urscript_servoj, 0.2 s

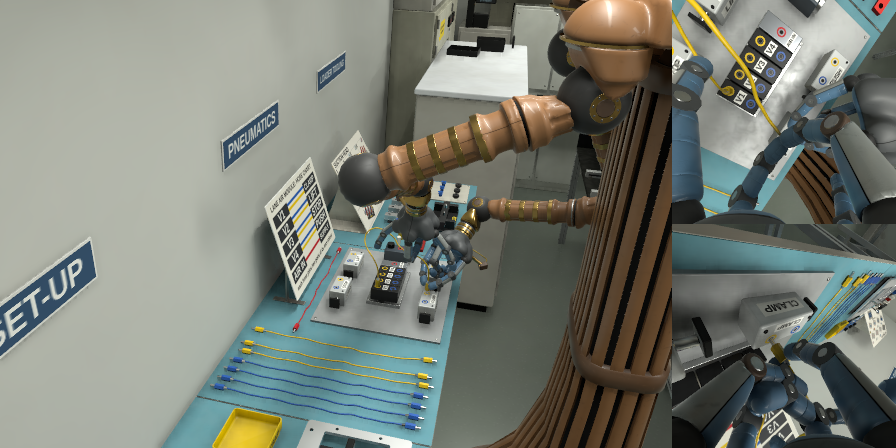R joints -5 -33 18 111 63 -68 -86, 376 -176 96, 42 67 -61, 34 51 79, 0, tips 0 22 144, 14 0 180, 0 -22 108, -13 0 180. L joints 14 68 -118 108 -126 55 7, 426 -167 183, 0 -31 -95, -17 -94 30, 0, tips 0 7 164, 115 0 177, 0 -7 163, -116 0 177. Torso joints 654. Base. Camera 252 1447 1071, 22 -87 -44, -97 -26 2
servoj([-0.0804, -0.5810, 0.3148, 1.9413, 1.1030, -1.1900, -1.4963]) # right
rq_move(255) # right
set_thumb([0.000, 0.022, 0.144]) # right
set_index([0.014, 0.000, 0.180]) # right
set_middle([0.000, -0.022, 0.108]) # right
set_ring([-0.013, 0.000, 0.180]) # right
servoj([0.2462, 1.1910, -2.0617, 1.8849, -2.2011, 0.9613, 0.1147]) # left
rq_move(255) # left
set_thumb([0.000, 0.007, 0.164]) # left
set_index([0.115, 0.000, 0.177]) # left
set_middle([0.000, -0.007, 0.163]) # left
set_ring([-0.116, 0.000, 0.177]) # left
set_torso([0.654])
set_base([0.000, 0.000, 0.0000])

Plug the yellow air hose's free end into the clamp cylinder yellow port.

servoj([-0.0807, -0.5794, 0.3119, 1.9283, 1.1044, -1.1824, -1.5057]) # right
set_thumb([0.000, 0.037, 0.119]) # right
set_index([-0.004, 0.000, 0.169]) # right
set_middle([0.000, -0.025, 0.111]) # right
set_ring([0.004, 0.000, 0.170]) # right
servoj([0.2455, 1.1841, -2.0665, 1.8762, -2.2075, 0.9554, 0.1127]) # left
set_thumb([0.000, -0.013, 0.143]) # left
set_index([0.116, 0.000, 0.177]) # left
set_middle([0.000, 0.023, 0.131]) # left
